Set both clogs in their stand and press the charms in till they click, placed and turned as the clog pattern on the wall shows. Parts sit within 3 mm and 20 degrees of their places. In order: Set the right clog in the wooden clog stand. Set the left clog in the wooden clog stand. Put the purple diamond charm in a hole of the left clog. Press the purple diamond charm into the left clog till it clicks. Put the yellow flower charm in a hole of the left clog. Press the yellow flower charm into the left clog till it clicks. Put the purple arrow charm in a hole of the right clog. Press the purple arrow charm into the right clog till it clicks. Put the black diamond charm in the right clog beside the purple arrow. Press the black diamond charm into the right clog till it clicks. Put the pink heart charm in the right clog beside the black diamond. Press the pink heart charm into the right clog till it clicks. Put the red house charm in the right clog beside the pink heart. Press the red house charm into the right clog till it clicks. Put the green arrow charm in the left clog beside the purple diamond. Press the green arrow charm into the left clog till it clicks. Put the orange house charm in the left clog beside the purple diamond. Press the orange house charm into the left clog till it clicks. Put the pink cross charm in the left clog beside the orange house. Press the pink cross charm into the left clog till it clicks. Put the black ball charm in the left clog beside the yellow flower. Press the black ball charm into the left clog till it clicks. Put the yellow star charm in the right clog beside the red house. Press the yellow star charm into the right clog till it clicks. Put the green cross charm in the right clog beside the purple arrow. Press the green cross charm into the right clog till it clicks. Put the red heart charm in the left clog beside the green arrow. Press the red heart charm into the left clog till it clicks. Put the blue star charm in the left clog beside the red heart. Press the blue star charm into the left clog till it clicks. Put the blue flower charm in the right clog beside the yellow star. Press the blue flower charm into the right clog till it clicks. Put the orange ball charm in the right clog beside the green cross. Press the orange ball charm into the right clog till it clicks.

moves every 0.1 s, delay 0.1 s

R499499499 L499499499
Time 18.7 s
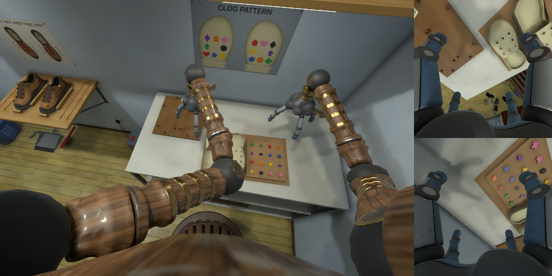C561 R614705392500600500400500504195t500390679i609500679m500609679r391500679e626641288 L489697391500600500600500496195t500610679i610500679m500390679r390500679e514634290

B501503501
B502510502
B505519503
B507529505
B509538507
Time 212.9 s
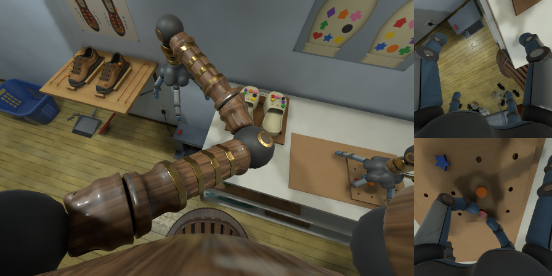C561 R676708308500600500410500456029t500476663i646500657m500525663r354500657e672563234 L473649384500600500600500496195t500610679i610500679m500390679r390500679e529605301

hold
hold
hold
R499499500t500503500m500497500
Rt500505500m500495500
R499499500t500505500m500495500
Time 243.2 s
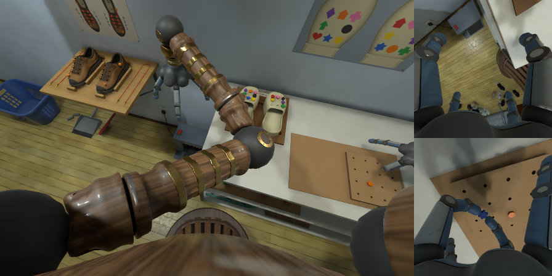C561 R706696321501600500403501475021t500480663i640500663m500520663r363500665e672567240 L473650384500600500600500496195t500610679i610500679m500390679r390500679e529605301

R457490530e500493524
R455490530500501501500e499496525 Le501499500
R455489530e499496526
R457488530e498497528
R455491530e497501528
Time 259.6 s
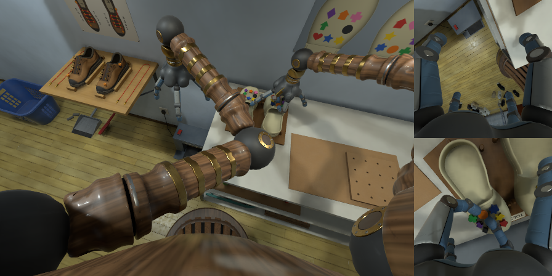C561 R595690404500600500502500600019t500481663i637500665m500519663r363500665e640573320 L474650383500600500600500496195t500610679i610500679m500390679r390500679e529605299

Rt500501499m500499500
Rt500499500m500499500
Rm500501500
Rt500498500m500502499
Rt500498500m500503500
Rt500497500m500503500
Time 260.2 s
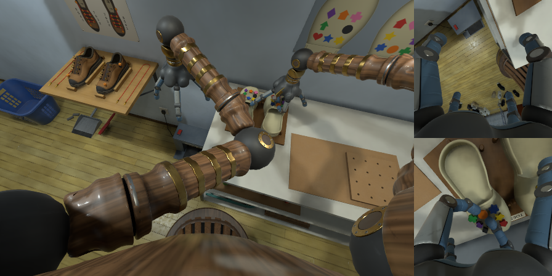C561 R595690404500600500502500600022t500480663i637500665m500521663r363500665e640573320 L474650383500600500600500496195t500610679i610500679m500390679r390500679e529605299

Ri504500497m500502500r496500497
Ri506500495r494500495
R500496499i507500494r493500495
R499492499i505500495r494500496
R499490502i504500497
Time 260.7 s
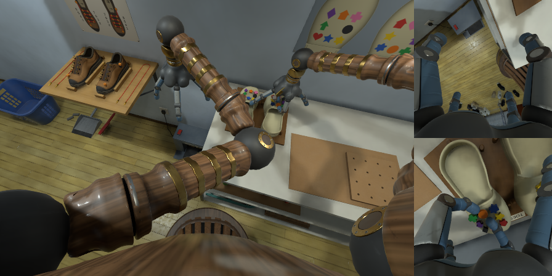C561 R595689403500600500502500600027t500477663i643500660m500523663r356500660e640573320 L474650383500600500600500496195t500610679i610500679m500390679r390500679e529605299

R499492509r499500499
R499496514r499500499
R499500512
R499503507r497500497
R500506501
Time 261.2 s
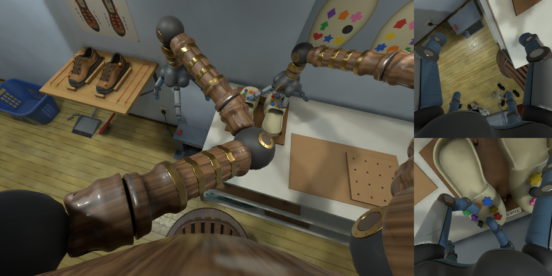C561 R595687409500600500502500600027t500477663i646500658m500523663r356500659e638573322 L474650383500600500600500496195t500610679i610500679m500390679r390500679e530605299

R499507497e495505505
R500509496
R500510497500500500500
R500510498t500496505
R499509499t500494507
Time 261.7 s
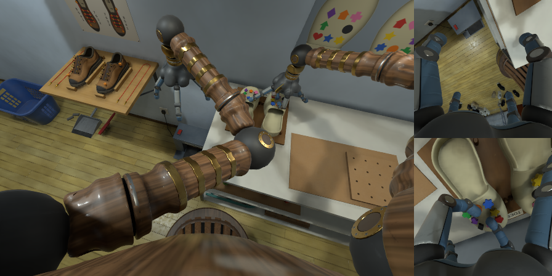C561 R595689409500600499502501600022t500481657i646500658m500523663r357500660e637575324 L474649384500600500600500496195t500610679i610500679m500390679r390500679e530605300

R499508499t500493508
Rt500492509
Rt500491510
Rt500490511
R499503499t500481511m500507500
R499495499t500472513m500513503
R499482497t500463517m500517510
